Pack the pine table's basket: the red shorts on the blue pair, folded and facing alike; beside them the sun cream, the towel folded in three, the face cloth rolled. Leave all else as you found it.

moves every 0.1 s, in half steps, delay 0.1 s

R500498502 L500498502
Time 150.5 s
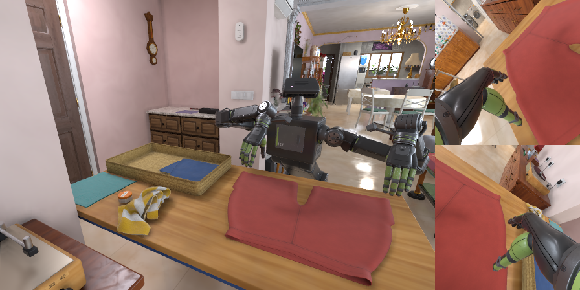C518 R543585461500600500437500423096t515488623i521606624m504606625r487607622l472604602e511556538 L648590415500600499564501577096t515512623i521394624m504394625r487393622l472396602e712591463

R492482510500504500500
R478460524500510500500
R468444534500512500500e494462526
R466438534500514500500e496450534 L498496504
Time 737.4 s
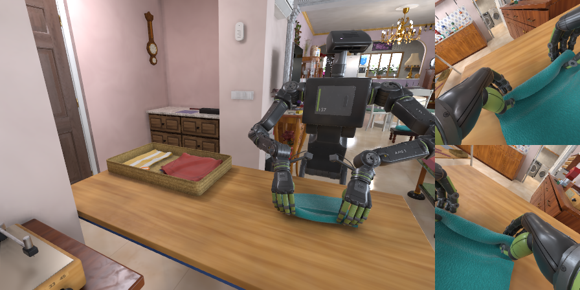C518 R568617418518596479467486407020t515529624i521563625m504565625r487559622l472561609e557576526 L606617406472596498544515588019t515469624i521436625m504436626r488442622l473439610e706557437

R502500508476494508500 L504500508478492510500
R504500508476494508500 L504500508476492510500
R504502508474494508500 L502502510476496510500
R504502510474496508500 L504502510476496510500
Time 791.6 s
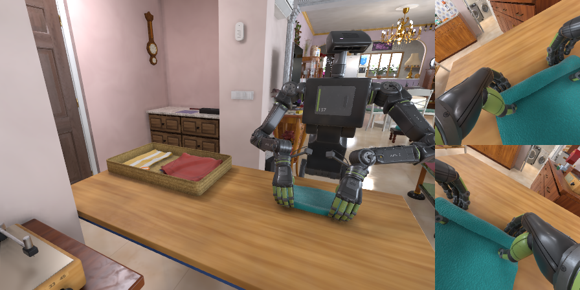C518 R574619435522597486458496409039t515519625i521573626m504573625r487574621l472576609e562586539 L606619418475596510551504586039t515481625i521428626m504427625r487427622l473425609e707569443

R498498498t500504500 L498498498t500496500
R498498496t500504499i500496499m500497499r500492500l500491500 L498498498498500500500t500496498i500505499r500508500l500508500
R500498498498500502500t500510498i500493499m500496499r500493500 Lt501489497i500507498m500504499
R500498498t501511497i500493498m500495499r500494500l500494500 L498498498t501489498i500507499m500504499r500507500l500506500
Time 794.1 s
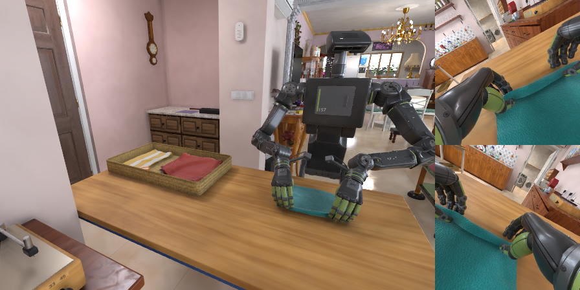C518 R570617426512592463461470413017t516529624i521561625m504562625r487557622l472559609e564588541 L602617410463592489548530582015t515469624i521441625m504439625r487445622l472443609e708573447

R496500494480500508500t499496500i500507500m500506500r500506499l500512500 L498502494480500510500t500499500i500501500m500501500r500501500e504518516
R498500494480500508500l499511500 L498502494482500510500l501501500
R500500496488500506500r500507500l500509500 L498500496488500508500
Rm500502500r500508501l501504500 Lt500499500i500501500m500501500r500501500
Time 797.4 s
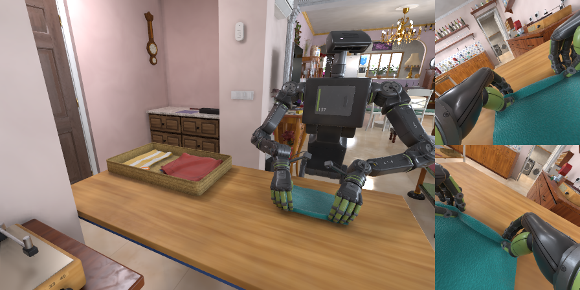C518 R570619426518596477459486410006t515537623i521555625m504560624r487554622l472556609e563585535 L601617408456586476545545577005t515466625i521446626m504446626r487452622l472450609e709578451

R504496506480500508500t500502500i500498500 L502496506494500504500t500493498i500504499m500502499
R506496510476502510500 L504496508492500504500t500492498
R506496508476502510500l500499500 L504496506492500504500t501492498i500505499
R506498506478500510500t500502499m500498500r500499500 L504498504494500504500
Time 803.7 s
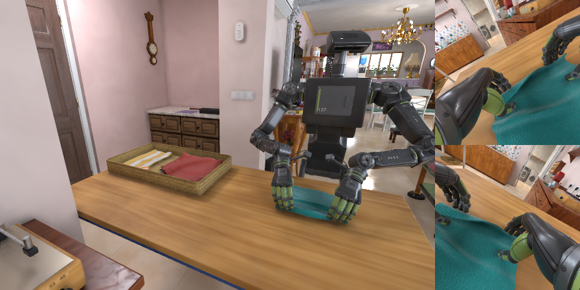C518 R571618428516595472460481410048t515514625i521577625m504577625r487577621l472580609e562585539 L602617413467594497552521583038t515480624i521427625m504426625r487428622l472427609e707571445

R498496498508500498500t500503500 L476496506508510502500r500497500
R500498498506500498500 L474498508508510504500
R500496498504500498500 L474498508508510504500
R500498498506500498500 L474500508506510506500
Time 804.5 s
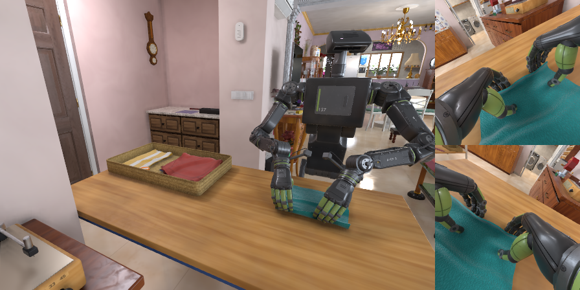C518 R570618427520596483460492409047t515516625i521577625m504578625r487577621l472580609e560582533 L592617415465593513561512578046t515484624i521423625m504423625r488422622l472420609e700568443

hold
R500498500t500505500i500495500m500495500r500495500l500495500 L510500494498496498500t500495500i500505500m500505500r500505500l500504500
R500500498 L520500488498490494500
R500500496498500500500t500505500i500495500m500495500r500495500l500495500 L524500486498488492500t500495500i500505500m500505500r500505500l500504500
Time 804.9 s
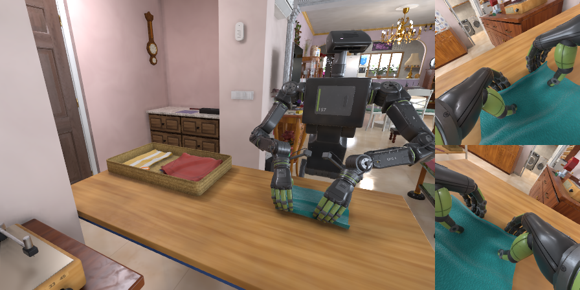C518 R570618427520596483460492409045t515517625i521576625m504577625r487577621l472579609e560582533 L593617415466593512561512578044t515483624i521424625m504423625r488423622l472421609e700568443

R500500496t500505500i500496500m500495500r500495500l500495500 L522498486496488492500t500496500i500505500m500505500r500505500l500505500
R498500498t500505500i500496500m500495500r500495500l500495500 L522498488496488492500t500497500i500505500m500505500r500505500
R498498498t500505500i500496500m500495500r500495500l500495500 L522498488496488492500t500497500i500505500m500505500r500505500l500505500
Rt500506499i500496500m500495500r500495500l500495500 L514498490t500497500i500505500m500505500r500505500l501505500
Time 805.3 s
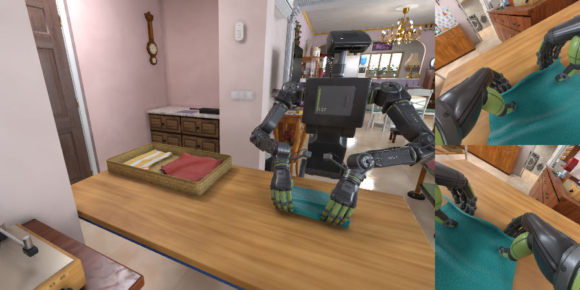C518 R570618426520596482460492409032t515523625i521570625m504570625r487570621l472572609e561582533 L598618411470595507554511583032t515477624i521431625m504430625r488430622l472427609e701568443

R500498500t500506499i500496500m500495500r500495500l500495500 L506498496t500497500i500505500m500505500r500505500l501505500
R500500500t500505500i500496500m500495500r500495500l500495500 L502498498t500496500i500505500m500505500r500505500l500505500
Ri500495500m500495500r500495500l500495500 Li500505500m500505500r500505500l500505500
R502498500t500503500i500495500m500495500r500495500l501495500 L502498500500500498500t499496500i500505500m500505500r500505500l500505500
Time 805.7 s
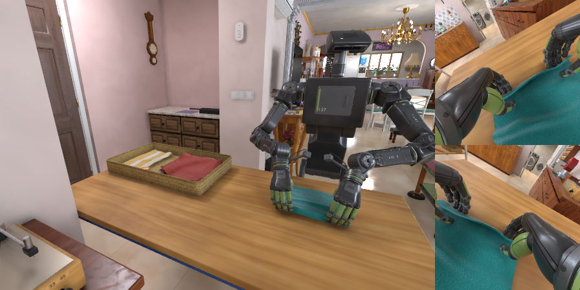C518 R569618425520596482460492409020t515529624i521565625m504564625r487563621l472566609e561582533 L600618410472596505552510585022t516474624i521437626m504437625r488436622l473433609e702568443

R502498500t500505500i500495500m500495500r500495500l501494500 L502500500t499496500i500506500m500505500r500505500l500506500
R500498500t500505500i500495500m500495500r500495500l500495500 L502500498t500496500i500506500m500505500r500505500l500506500
R500498500t500504500i500495500m500495500r500495500l500495500 L502498498502500500500t500496500i500506500m500505500r500505500l500506500
R500498500t500505500i500495500m500495500r500495500l500495500 L502498498t500496500i500506500m500505500r500506500l500506500
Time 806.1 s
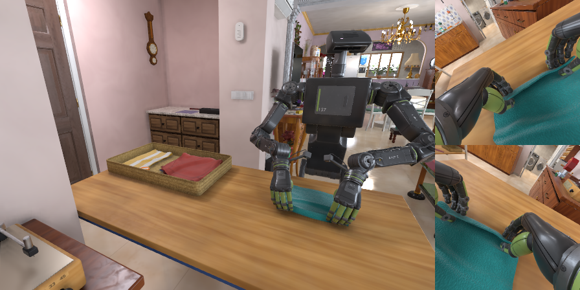C518 R569618425520596482460492409009t515534624i521559625m504558625r487557622l473559609e561582532 L600618409473596505552510585011t515469624i521444626m504443625r488442622l472440609e701568443

Rt500505500i500495500m500495500r500495500l500495500 Lt500495500i500506499m500505500r500506500l500506500
R500500500t500505500i500495500m500495500r500495500l500494500 L502500500t500495500i500507498m500505500r500506500l500506500
Rt500505500i500494500m500495500r500495500l500495500 Lt500495500m500505500r500506500l501505500
Rt500507500i500493499m500494500r500496500 L502498500t500494500m500505500
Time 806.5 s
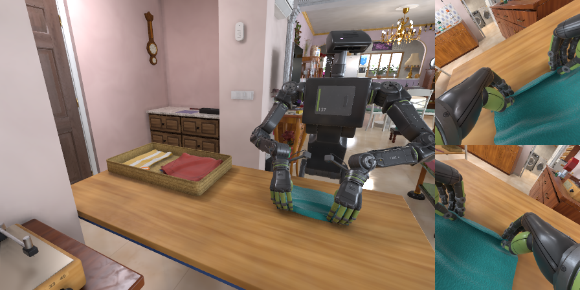C518 R569619425520596482460492409000t515538625i521554626m504552626r487551622l472553609e561582532 L600618409473596506552509585002t515466625i521449626m504448626r488449622l472448610e701567443

Rt500508499i500493498m500495499 Lt500496499i499503499m500502499
Rt500508497i499495498m500497498 Lt501492498i499504499m500503499
Rt500513496i499493498m500495497 Lt501487496i499507498m500504498
Rt501516495i499493497m500494497
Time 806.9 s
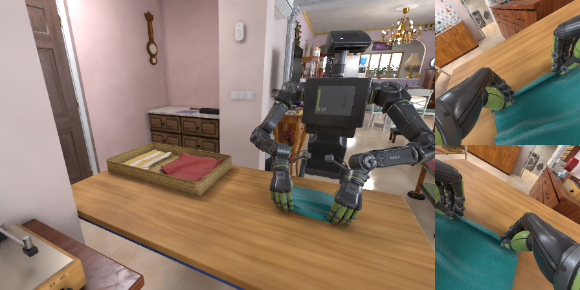C518 R569619425520596482460492409000t515538626i522550625m504550627r487547622l472549609e561582532 L600618408473596506552509585000t515465625i521449626m504450626r487453622l473451610e701567443

R500496500
R498490496502500498500m501495498 L498494496504500498500i499506498
R496484490504500496500 L496486490506500496500
R492482486506500498500 L494482486506500496500
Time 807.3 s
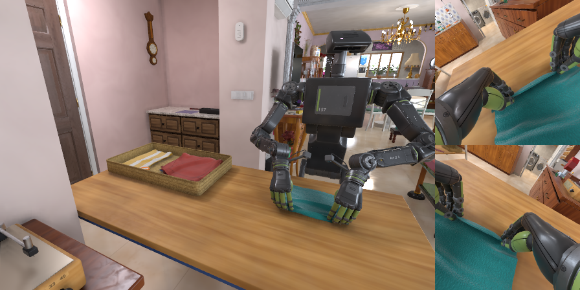C518 R569618424521596483460492409000t516540626i522552626m503549626r487547622l472549609e561582531 L600618408474596507552508585000t515465625i521451625m504451626r488453622l473451610e701567442

R492484486506500498500 L492482486504500496500e480478488
R492486484 L492486484504500498500
R492490482 L490490480
R490494482 L490494480
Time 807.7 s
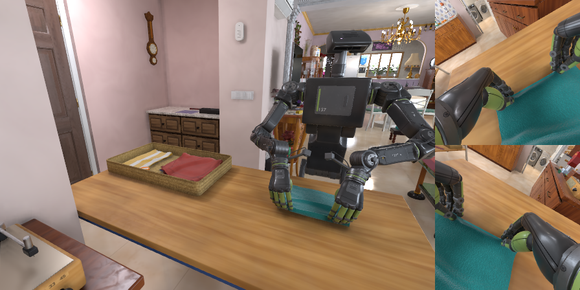C518 R567615421523596486460496408000t516540626i522552626m504549627r487547622l472549609e560579526 L598615405476597511552503585000t514465625i521450625m504451626r488453622l473451610e697563440

R490494482 L490494480
R490494480 L490494480
R490494478 L490494480
R490494480 L490494480
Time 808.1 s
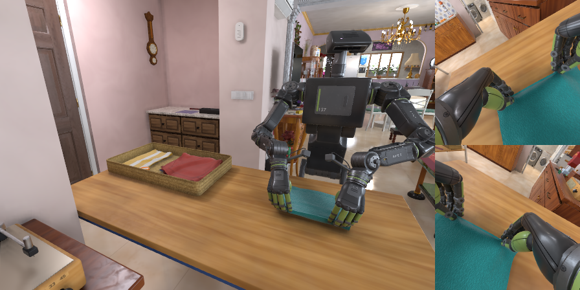C518 R565615416523596486460497408000t516540626i522552626m504549627r487547622l472549609e561576522 L596615400476596511552503585000t514465625i521450625m504451626r488453622l473451610e693561440

R490494480 L490494478
R490494480 L490494480
R490494482 L492494482
R494496490 L496496490
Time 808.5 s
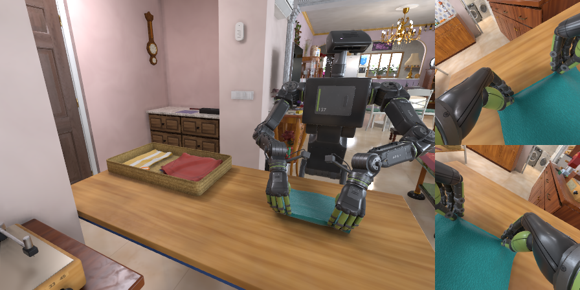C518 R562614411523596486460497408000t516540626i522552626m504549627r487547622l472549609e562574517 L593614395476596511552503585000t514465625i521450625m504451626r488453622l473451610e688560440

hold
hold
hold
L502498502
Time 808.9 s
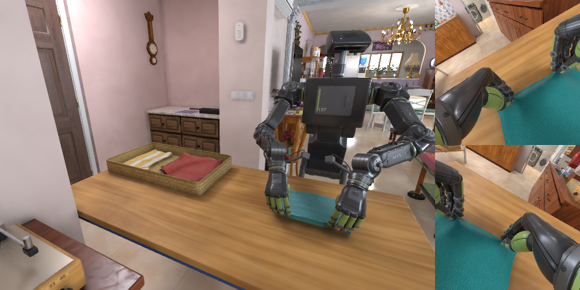C518 R561614410523596486460496408000t516540626i522552626m504549627r487547622l472549609e563573516 L592614393476596511552503585000t514465625i521450625m504451626r488453622l473451610e687559440

hold
R502492506494500504500 L504492506492500504500
R506486514482500508500 L508484514482500508500
R510480522476500510500 L512480522476500512500
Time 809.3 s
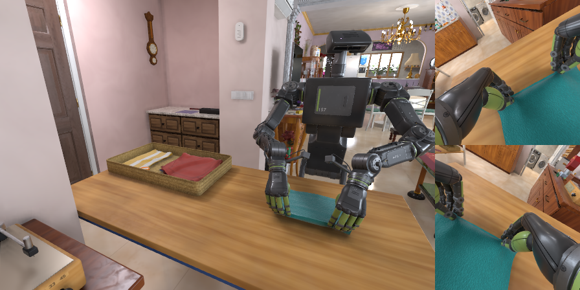C518 R561613410521596483460492409000t516540626i522552626m504549627r487547622l472549609e562573517 L592613394474596507552507585000t514465625i521450625m504451626r488453622l473451610e688560440

R512480524474500510500e488526548 L514480524476500514500
R512486524476500510500e494524546 L514486522476500516500
R512496522478500510500i498491497 L512494520478500514500
R512500522476500510500 L510500522480500512500
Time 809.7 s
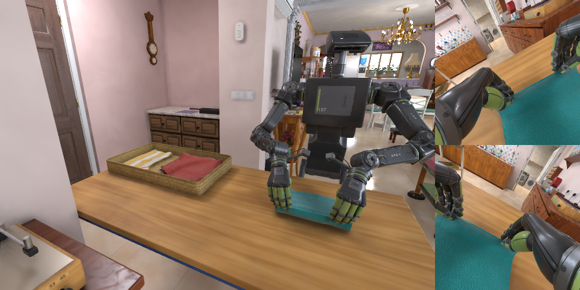C518 R563610414513593465461473412000t516540626i522552626m504549627r487547622l472549609e560580528 L595609398464593490550528582000t515465625i521450626m504451626r488453622l473451610e698566442

R512502522476500510500 L512504522480500512500e526534522
R510500524478500510500 L512502524478500514500e526536526
R512500524478498510500 L512500522478500514500
R512506522478498510500 L512506522480500512500
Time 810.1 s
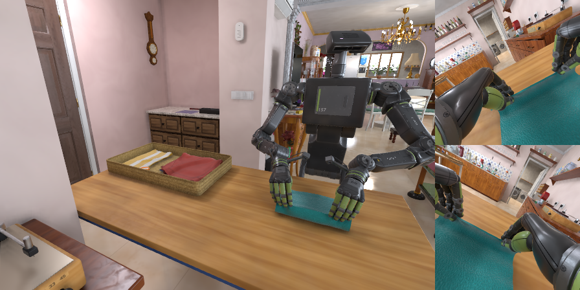C518 R565610418506586450464455418000t515540626i521551626m504549627r487547622l472549609e564587538 L597610402455586476547545576000t515464625i521450626m504451626r488453622l473451610e704573447

R512514520478500508500 L512514522480500512500
R510514520480500508500 L510516520480500512500
R512516520480500508500 L510516520482500512500
R512516520480500508500 L512516520482500510500
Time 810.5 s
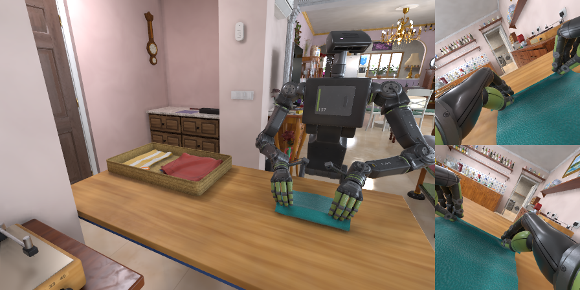C518 R567612422501578437468441426000t515540626i521551626m504549627r487547622l472549609e571593546 L599612406448578464542560568000t515464625i521450626m504451626r488453622l473451610e709582455

R512516520480500508500 L512516520480500510500
R508510516484500506500 L508512516486500508500
L504504508494500504500
R500500502
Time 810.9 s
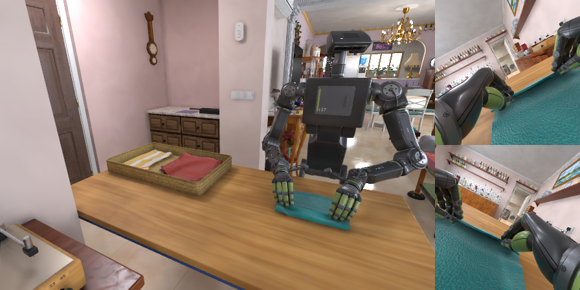C518 R569615425497569428472430434000t515540626i521551626m504549627r487547622l472549609e581598552 L600615409443570456538569561000t515464625i521449626m504451626r488453622l473451610e710590465

hold
hold
hold
R504498506504502500500 L504498508502500500500
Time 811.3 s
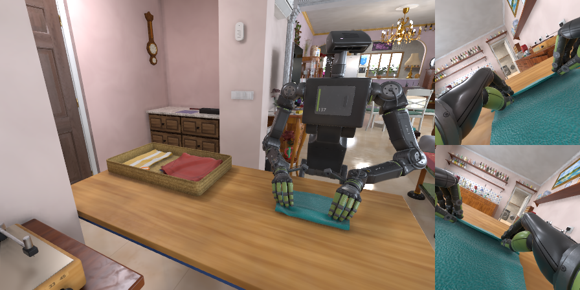C518 R569615425497569428471430434000t515540626i521551626m504549627r487547622l472549609e582599552 L600615409443570456538569561000t515464625i521449626m504451626r488453622l473451610e710590466

R506500512508502498500 L506500512506500498500
R508500514508500496500 L508500514508500496500
R506500514508500496500 L506498514508500494500
L504498510
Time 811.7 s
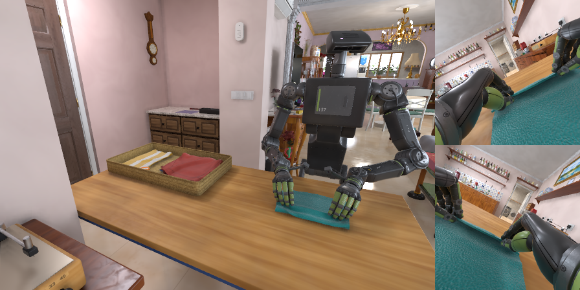C518 R570616427498573432470434431000t515540626i521551626m504549627r487547622l472549609e581598553 L602616411445573459539566564000t515464625i521449626m504451626r488453622l473451610e712589465

R502498504
R502498502
hold
R502498500502500500500t500513496i499492497 L502498502502500500500r500499500l499500500
R502494500510500496500t500503499i500502500m500505500r499509502l497508502 L502494502510500494500t501497498i500497500m500494500r499492501l497492502
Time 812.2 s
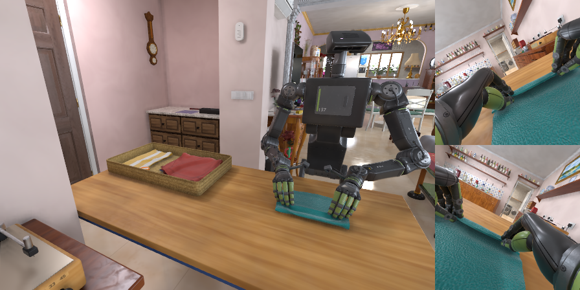C518 R571616428499574433469436430000t515540626i521551626m504549627r487547622l472549609e580598554 L602616412446574460540564565000t515464625i521449626m504451626r488453622l473451610e712589464

R502490502520498490500t500483500i500520502m500523501r499524502l497524503 L500492502520500488500t500514500i501479502m500477501r498474502l497478503
R502492504526498488500t500473500i500530500m500534500r498536501l500532501 L500494502526500486500t500526499i500468500m500464501r499463501l499468501e496462452
R502496504530500488500t500473500i499528499m500527499r501525499l502526499 L502496504528500484500t500527500i500470499m500474499r500475499l501474499
R504496504530500488500t500480498m500513498r502511498l502513498 L502494504528500482500t500517499i499483498r502489498l502486498
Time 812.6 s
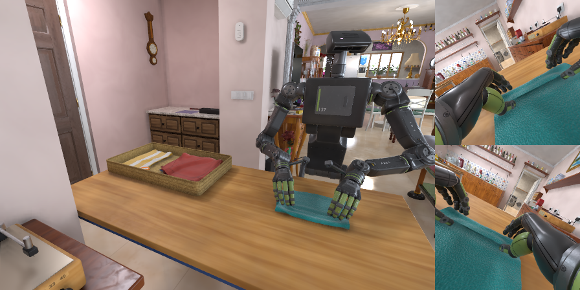C518 R571616429505583445466450421037t515522626i521574627m504575627r485576624l470576612e572594551 L602615412452583472545550574040t515481625i522427627m504424627r486424624l470425612e712584458

R502494502530500488500i500507498m500506498r502506498l502507498 L502494506526500484500t500508500i500493499m500495499r501494498l503493498
R500492500524500490500i500503499m500504499l501505498 L500492502522500488500t500505499r501495499l502495498
R500490498516500494500l501504499e476480474 L498490498516502490500t500502500m500497500
R498488496512500496500r500502500e482482476 L496488496512502492500t501500500
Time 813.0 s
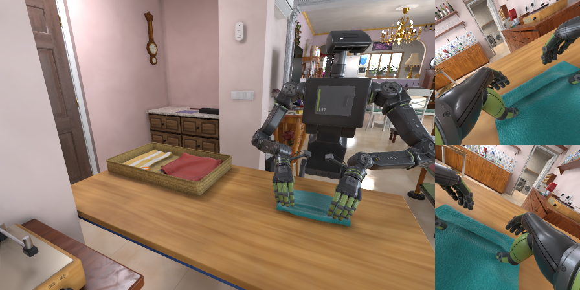C518 R572615429512592462462469413062t515508624i521585625m504585625r488585622l472587609e565589545 L602615413462592488549531581063t515493624i521415626m504415626r487415622l473414610e710577450

R498488496512500496500 L498488496512500492500
R500488496512500494500 L498488498512500494500
R500488496512500494500 L498488498512500494500t500499500
R498492494512500496500 L496492496510500494500
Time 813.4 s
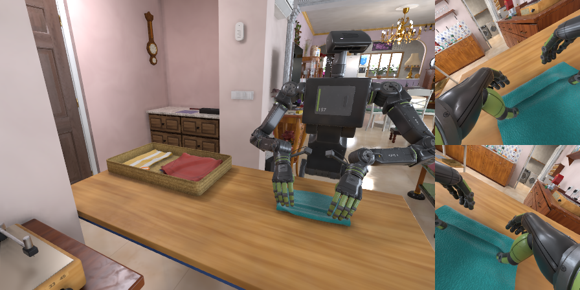C518 R571613428515594471461478411063t515508624i521585625m504585625r488586622l472588609e562586540 L602613413467594496551521583063t516492624i521415626m504415626r488414622l473413609e707573446

R498496492510500496500 L496496492508500494500
R498498492510500496500 L496500492508500494500
R496500494510500496500 L496500492508500494500e484482488
R496498492508500496500 L496500494508500496500
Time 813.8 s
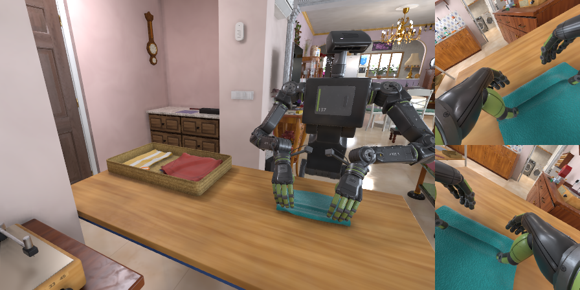C518 R571613427519596478460487409063t515508624i521585625m504585625r488586622l472588609e561584535 L601613411472596503552513585062t515492624i521415626m504415626r488414622l473413609e704570444

R498500494508500496500 L496498494508500496500
R498498492510500496500 L496498494510500494500
R498498494510500496500 L498498494508500494500
R498498496 L498498496
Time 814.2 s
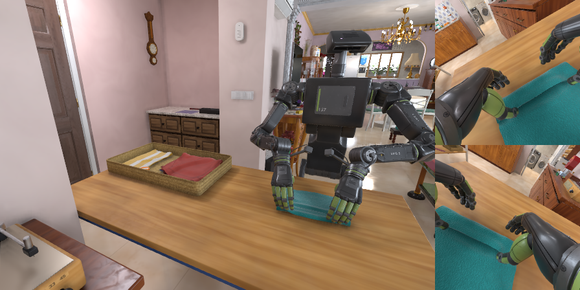C518 R570613425522596485460495408063t515508624i521585625m504585625r488586622l472588609e561581531 L600613409476597510552505585062t515492624i521415626m504414626r488414622l473413609e701567442

L500498500502500500500
hold
hold
R494502506t500502500i500499500r500498500l500498500 L508502502500498500500t500498500r500502500l500502500
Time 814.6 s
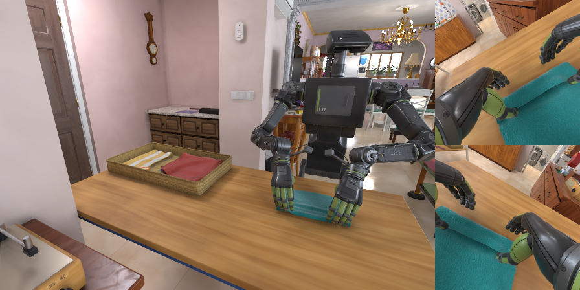C518 R570614425522597487460497408063t515508624i521585625m504585625r488586622l472588609e561581529 L600613409476597511552503585062t515492624i521415626m504415626r488414622l473413609e700566442

R488508510502502500500t500507500i500496500m500499500 L516506504t500494500i500502500m501502500
R486510514504502498500t500502500i500499500m501500500 L520508506502498498500t500499500i500499500m501500500l500501500
R488508514502502498500t500505500i500497500m500498500 L518508506502496498500t500494500i500503500m500502500
R492510510t500498500i501500500 L512510504t499501500i500501500
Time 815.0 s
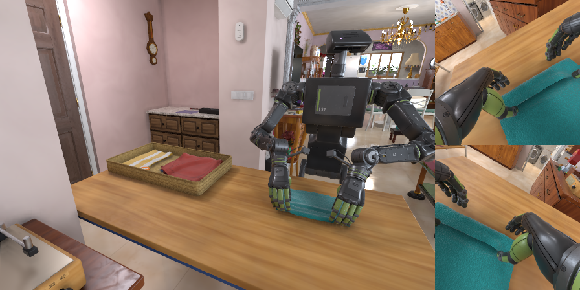C518 R567616427523597488459498409057t515512624i521583625m504585625r488584622l472586610e560581531 L603615410477597512551502586059t516489624i521415626m504415626r488416622l473414609e702567442

R500510506 L506510504
R504510504i500501500 L504510504
R504510504 L502510504
L502506502t500501500
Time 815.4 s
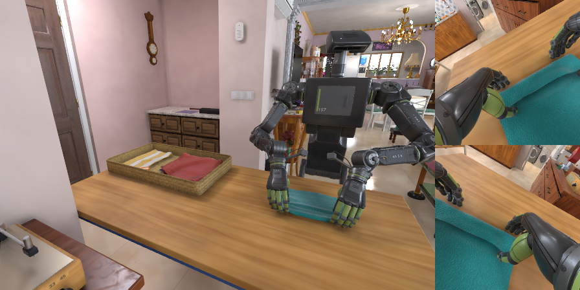C518 R567618428523597488459498409058t515511624i521583625m504584625r488584622l472586610e560582532 L604618410477597511550502587057t515489624i521417626m504417626r488416622l473414609e703568443

R502500502
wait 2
R502498502498500502500t500513500i500488500m500488500r500488500l500489500 L500500504498502502500t500488500i500512500m500512500r500512500l500512500
R502500500 L500500504496502504500
R502500500498502502500t500512500i500488500m500488500r500488500l500490499 L500500502t500489500i500512500m500513500r500512500l500511500
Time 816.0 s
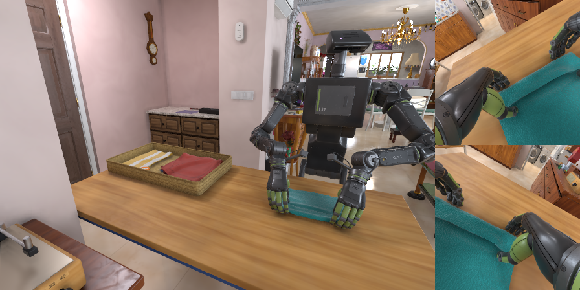C518 R567619428523597487459498409054t515512624i521581625m504581625r488582622l472583610e561582533 L604618410477597511551502586054t515488624i521419626m504419626r488418622l473417609e703569443

R500498498t500501500i500499500m501500500l500495499 L498498498t500497500
R500498496t500506499i500497500m500499500r500495500l500495500 L498496496t500497500i500503500r500504500l500503500
R498496496t501512497i500494499m500497499r500496500l500495500 L498496496498500502500t500497500
R498498496498500500500t501513497i500492498 L498498496t500498499i500503499m500502499r500508500l500508500
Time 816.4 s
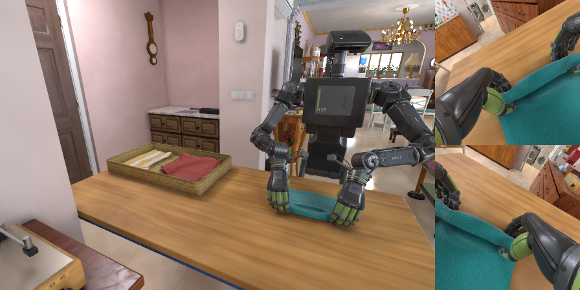C518 R567619427522597486458497409035t515522624i521572625m504573625r488570622l472572609e561582532 L604619410476596510551504586032t515478625i521431626m504432626r488430622l472428609e703569444

R498498498t501510498i500493499m500495499r500497500l500497500 Lt501493499i500507499m500504499r500508500l500509500
R500498498t500506499m500496500r500497500l500497500 L498498498498500500500t501490498i500508499m500505499r500507500
R498498498i500497500r500497500l500497500 L498498496t500492498
R498498496498500502500t499500500m500498500r500496500l500496500 L498498496t500497500r500503500l500503500
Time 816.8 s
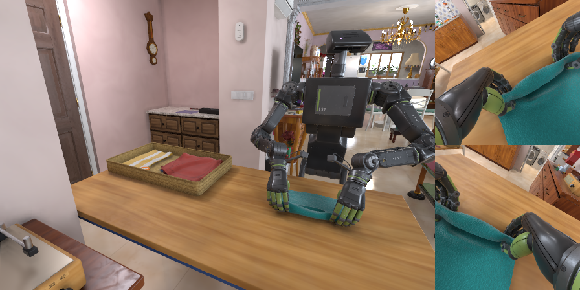C518 R567619426522597486458496409014t517536621i521563624m504567624r488565622l472567609e561582532 L603619409475596509551505586021t516472624i521437625m504435625r488438622l472436609e703569444

Rt499497501m500498500r500496500l501496500 Lt500501501m500502500r500503500l500503500
Rt499496502i500501501 Lt500502501
R500496500t499495502i500502501m500500501 Lr500502500l500502500
Rr500499500l500499500 L502498500m500501500r500502500l500502500
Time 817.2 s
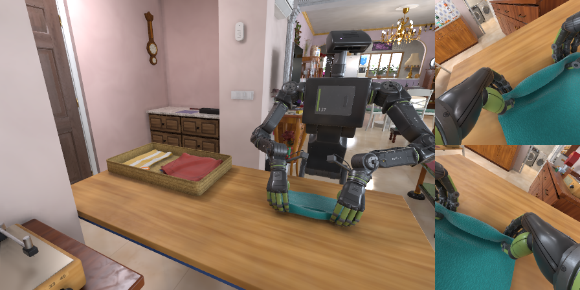C518 R566619425521597485458495409014t516534622i521562624m504564624r488561622l473563609e561582531 L602619408475596509551506586016t516469624i521440625m504438625r488442622l472440609e702569444

Rm500500501r500498500l500498500 Lt500501500
R502498502m500499500 Lt500502501
Li500500501
R502498502500498500500t500499501r500501500l500501500 L500498502498500500500i500499501m500499501r500498500l500498500
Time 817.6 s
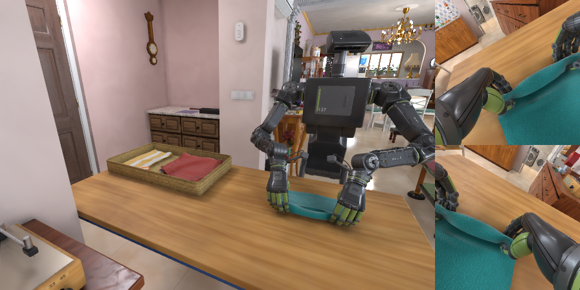C518 R566619425521597485458495409018t515531624i521563625m504564625r488559622l473561609e561582531 L602619408475596509551506586017t516471624i521440625m504439625r488444622l472442609e702569444

Rr500504500l500504500 L502498500t499500500i500497500m500498500r500495500l500494500
Rt500499500r500506500l500506500 Lt499499500i500497500m500497500r500492500l500493500
Rt500499500i500501500 Ll500494500
Rm500501500
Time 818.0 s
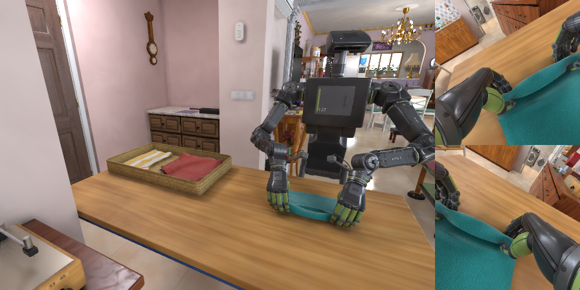C518 R566619425521597485459495409019t515530624i521563625m504564625r488563622l473565609e561582531 L603619408475596508551506586020t515471624i521437625m504437625r488438622l472436609e702569444

hold
hold
R500496504494500502500 L502496502494500504500t500499500
R502494506486500504500 L502494502488500508500
R504494506484500506500 L502494504486500508500
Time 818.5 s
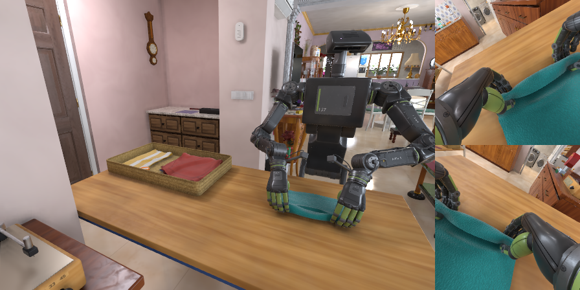C518 R566619425521596483459493409020t515529624i521564625m504565625r488565622l473567609e561582532 L603619408474596506551508586020t515471624i521436625m504436625r488435622l472434609e703569444

R504494504484500506500 L502494504486500508500
R502496504484500506500 L500496502486500508500
R502494504484500508500 L500496504486500510500
R502494504482500508500 L502496504482500510500e514514512
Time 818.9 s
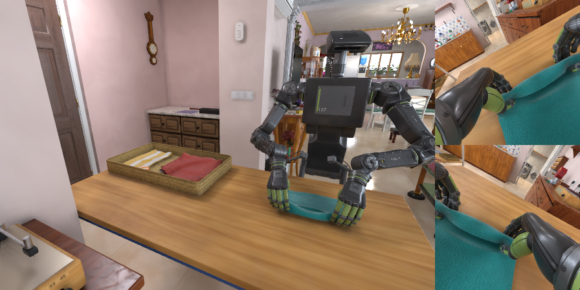C518 R566618426516595472460480411020t515529624i521564625m504565625r488565622l473567609e562585537 L603618408468595497550520584020t515470624i521436625m504436625r488435622l472434609e706572446

R504496506480500508500 L504496504480500510500
R504498506478500510500 L504496504480500512500
R504496506478500510500 L502498506480500512500
R502496506478500510500 L502496504480500512500
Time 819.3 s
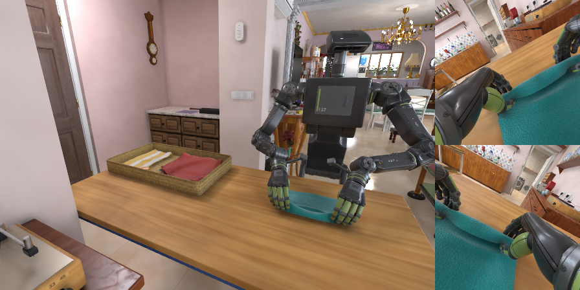C518 R566617426510590459461465415020t515529624i521564625m504565625r488565622l473567609e565589543 L603617408460590484548535581019t515470624i521436625m504436625r488435622l472434609e709577450

R504498504480500508500 L502498504482500510500
R504498504488500504500 L502498502488500508500
R502498502496500502500 Lt500501500
hold
